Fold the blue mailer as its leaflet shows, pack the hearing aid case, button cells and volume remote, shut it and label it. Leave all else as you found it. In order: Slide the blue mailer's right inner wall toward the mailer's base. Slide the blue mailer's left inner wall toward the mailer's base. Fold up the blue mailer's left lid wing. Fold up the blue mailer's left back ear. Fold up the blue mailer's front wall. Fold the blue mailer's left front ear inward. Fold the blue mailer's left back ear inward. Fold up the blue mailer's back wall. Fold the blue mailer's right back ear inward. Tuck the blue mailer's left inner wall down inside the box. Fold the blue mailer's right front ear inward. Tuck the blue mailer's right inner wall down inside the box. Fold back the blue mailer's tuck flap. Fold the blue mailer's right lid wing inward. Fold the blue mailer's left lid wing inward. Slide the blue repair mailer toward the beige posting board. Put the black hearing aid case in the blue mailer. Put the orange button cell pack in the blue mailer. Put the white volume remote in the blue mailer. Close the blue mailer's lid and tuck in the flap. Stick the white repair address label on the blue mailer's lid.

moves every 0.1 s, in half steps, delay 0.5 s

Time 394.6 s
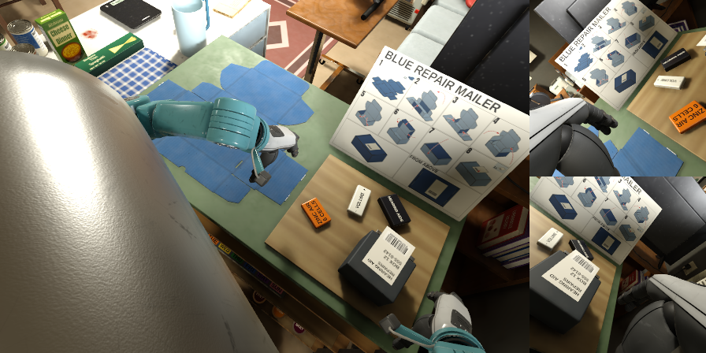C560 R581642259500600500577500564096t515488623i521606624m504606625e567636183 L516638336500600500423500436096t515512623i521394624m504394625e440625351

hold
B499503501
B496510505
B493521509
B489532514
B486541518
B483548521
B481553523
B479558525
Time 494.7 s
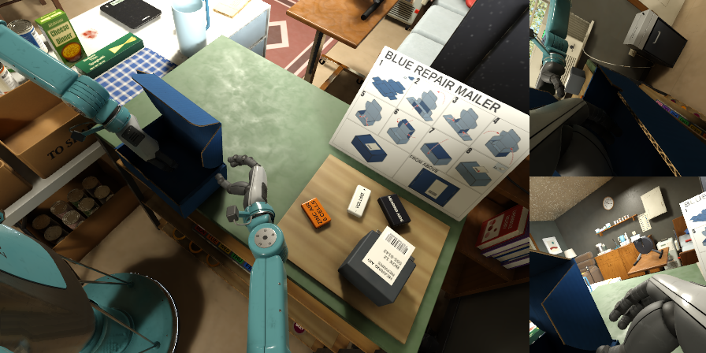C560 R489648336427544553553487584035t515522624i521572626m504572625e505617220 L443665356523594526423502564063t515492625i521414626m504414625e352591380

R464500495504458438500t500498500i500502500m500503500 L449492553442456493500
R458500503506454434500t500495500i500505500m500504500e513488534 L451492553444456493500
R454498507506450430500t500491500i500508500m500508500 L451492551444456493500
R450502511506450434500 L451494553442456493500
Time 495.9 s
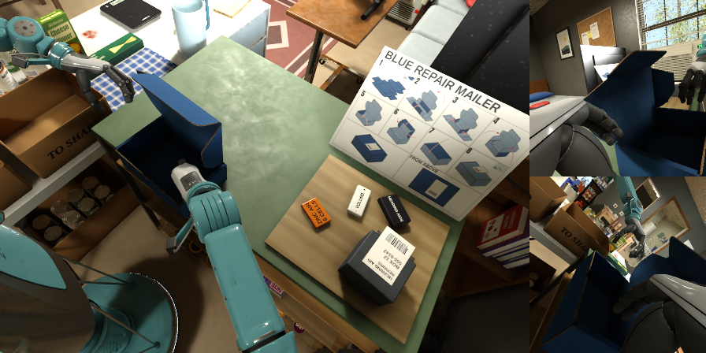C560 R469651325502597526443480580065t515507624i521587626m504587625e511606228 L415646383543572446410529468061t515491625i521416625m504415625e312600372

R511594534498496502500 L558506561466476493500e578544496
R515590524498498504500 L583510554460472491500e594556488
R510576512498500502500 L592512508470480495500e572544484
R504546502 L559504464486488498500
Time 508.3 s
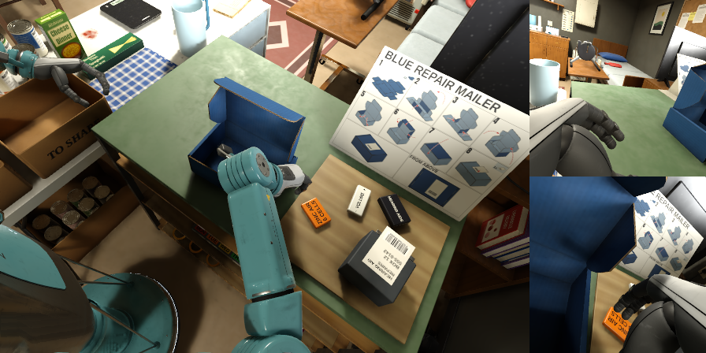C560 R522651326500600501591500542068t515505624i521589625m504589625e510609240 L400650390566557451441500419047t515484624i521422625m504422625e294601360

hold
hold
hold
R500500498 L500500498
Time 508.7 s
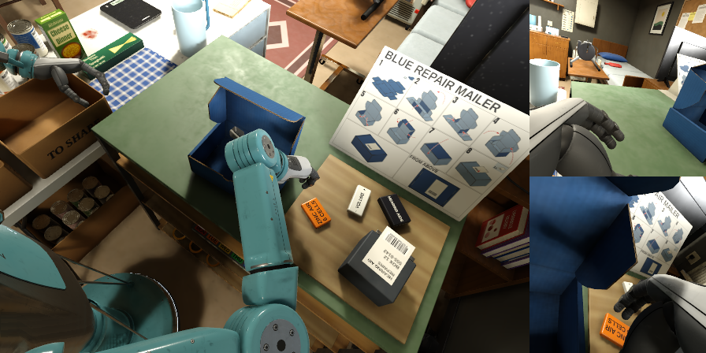C560 R525652331500600500595500531069t515505624i521589625m504589625e508610249 L400650390566557451441500419047t515484624i521422625m504422625e294601360

hold
L498500498
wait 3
B502495500
B505484501
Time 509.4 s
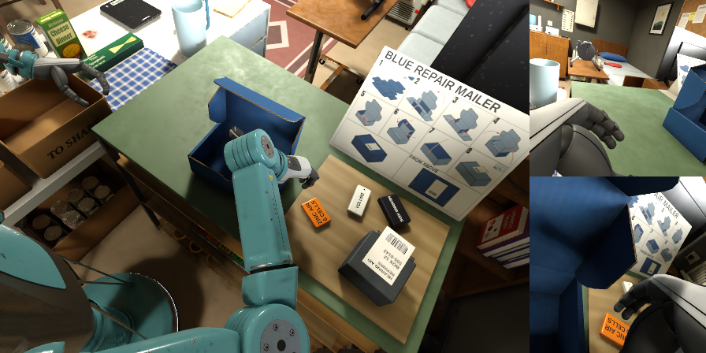C560 R525651331500600500595500532069t515505624i521589625m504589625e508610249 L400650390566557451441500419047t515484624i521422625m504422625e294601360

B509470501
B513458501
B516449501
B517444502
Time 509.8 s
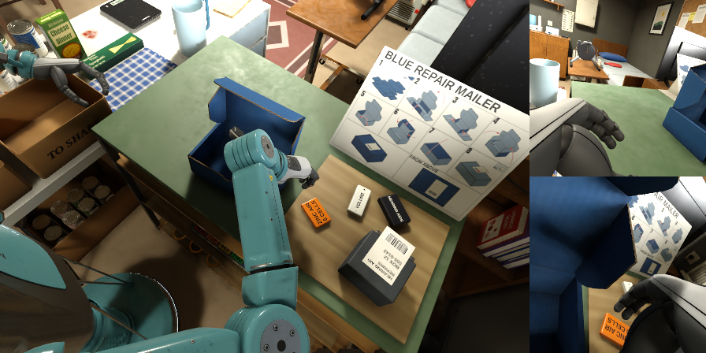C560 R525651330500600500595500532069t515505624i521589625m504589625e508610249 L400650390566557451441500419047t515484624i521422625m504422625e294601360

B518443502
B517445502
R500500500 B515451502
B513459502
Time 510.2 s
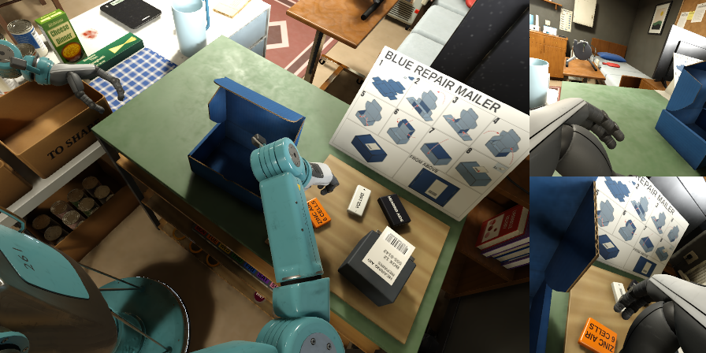C560 R536651327500600500595500532069t515505624i521589625m504589625e519610246 L411650386566557452441500419047t515484624i521422625m504422625e305601356

B509470501
B505484500
hold
hold
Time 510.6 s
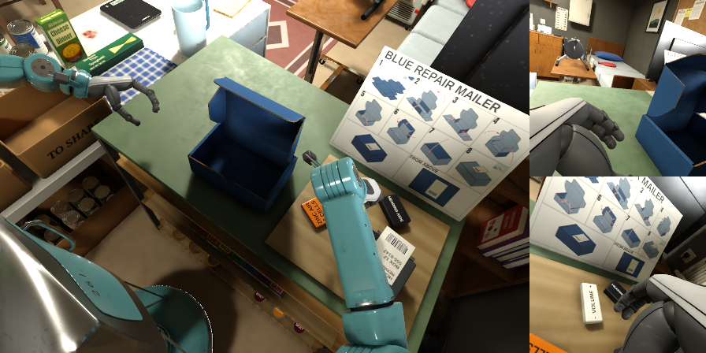C560 R560652319500600500595500532069t515505624i521589625m504589625e544610238 L435650377566557452441500419047t515484624i521422625m504422625e329601347

hold
hold
hold
hold
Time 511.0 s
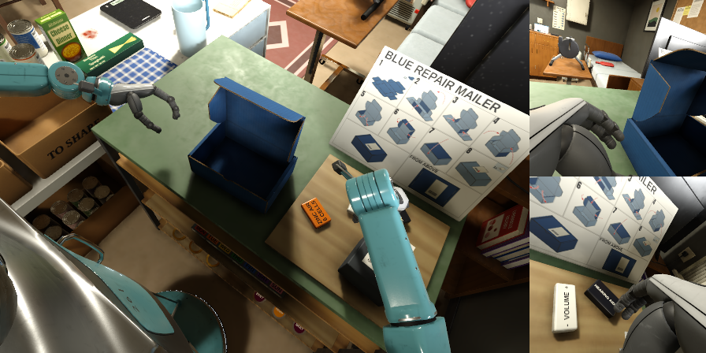C560 R574652315500600500594500533069t515505624i521589625m504589625e557610233 L448650372566558452442500419047t515484624i521422625m504422625e342601342

L500500500
hold
hold
hold
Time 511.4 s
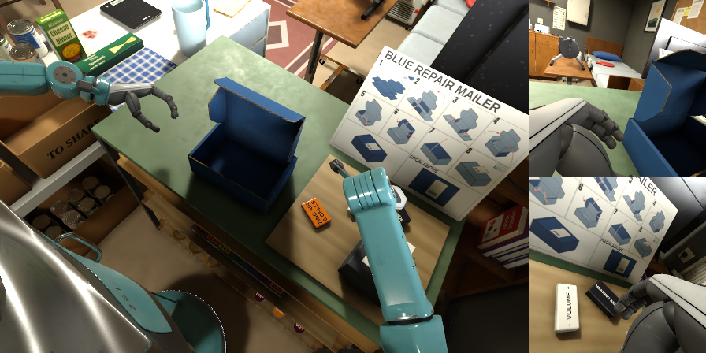C560 R573652315500600500595500533069t515505624i521589625m504589625e557610234 L448650373566557452442500419047t515484624i521422625m504422625e342600342

R553498523514500506500
R605494545528500511500
R633492555536500513500
R625492551536500511500
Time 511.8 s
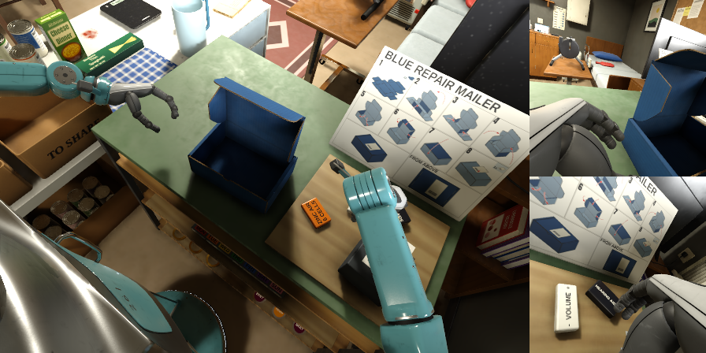C560 R573651315500600500595500533069t515505624i521589625m504589625e557610234 L448650373567557452442500419047t515484624i521422625m504422625e342601342

R581496532524500505500
R532498511
hold
hold
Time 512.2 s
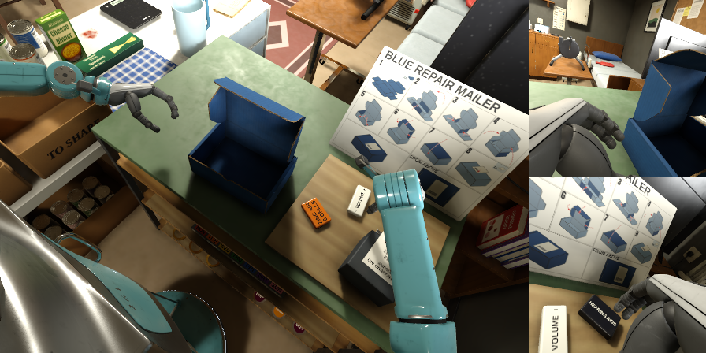C560 R587651321495599513594501533069t515505624i521589625m504589625e557610234 L448650373567557452442500419047t515484624i521422625m504422625e342601342

hold
hold
hold
R498500502
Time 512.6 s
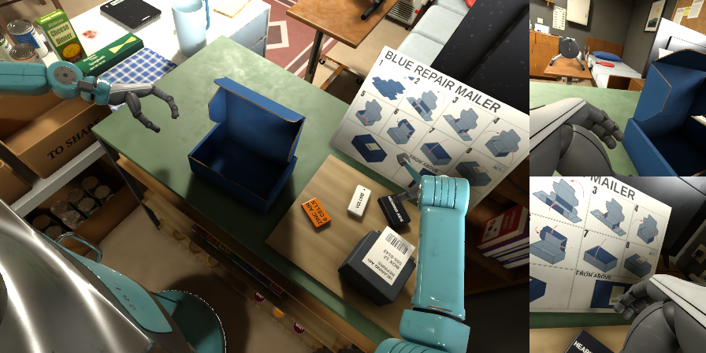C560 R601650327491596526594500533069t515505624i521589625m504589625e557609238 L448650373567557452442500419047t515484624i521422625m504422625e342600342

hold
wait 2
R502544500500502500500
R502586498500506500500e486526506
R502598498e484530508
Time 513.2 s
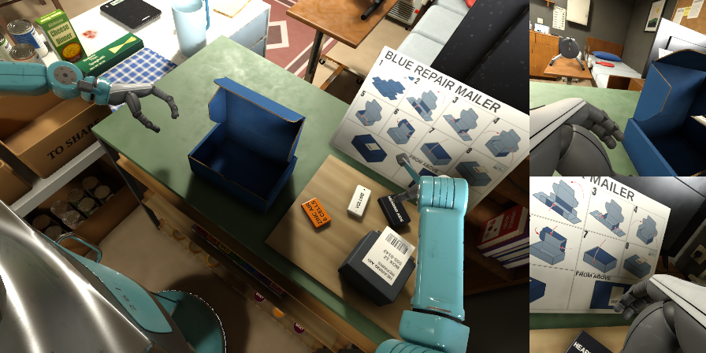C560 R601650328491596526594500533069t515505624i521589625m504589625e557609237 L448650373567557452442500419047t515484624i521422625m504422625e342601342

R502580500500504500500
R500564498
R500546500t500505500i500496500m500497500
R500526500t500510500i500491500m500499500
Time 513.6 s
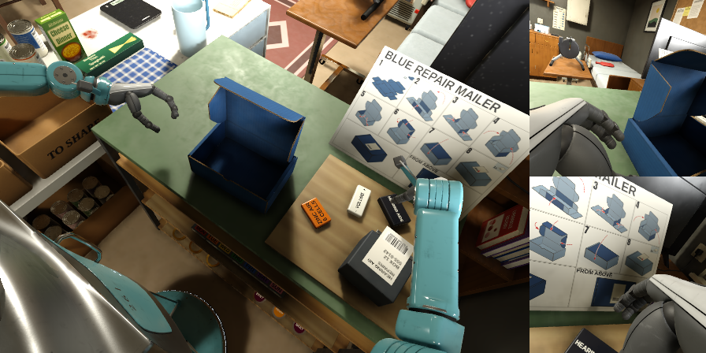C560 R601656328491596526595500532069t515505624i521589625m504589625e556610238 L448650373567557452442500419047t515484624i521422625m504422625e342600342

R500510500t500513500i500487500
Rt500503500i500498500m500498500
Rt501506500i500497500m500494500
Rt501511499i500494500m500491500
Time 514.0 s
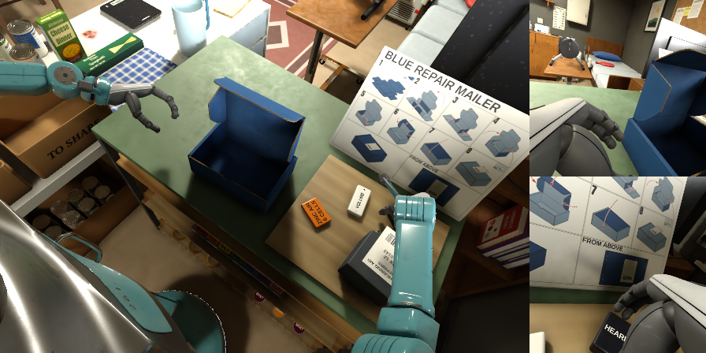C560 R601670327492596526596500530069t515505624i521589625m504589625e553616240 L448650373567557452442500419047t515484624i521422625m504422625e342601342

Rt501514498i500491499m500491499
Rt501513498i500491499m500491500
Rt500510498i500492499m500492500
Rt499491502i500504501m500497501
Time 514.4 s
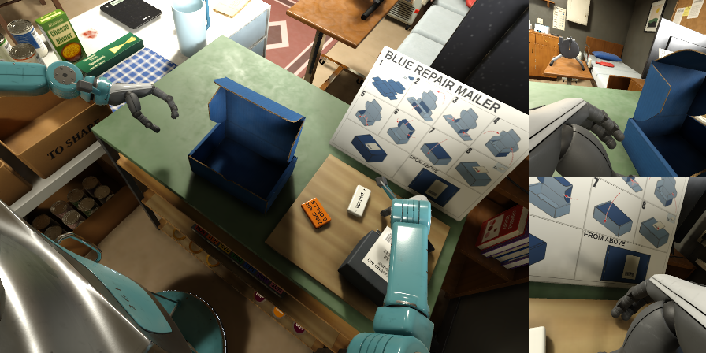C560 R601673327492596526596500529053t515515624i521579625m504587625e552617241 L448650373567557452442500419047t515484624i521422625m504422625e342600342

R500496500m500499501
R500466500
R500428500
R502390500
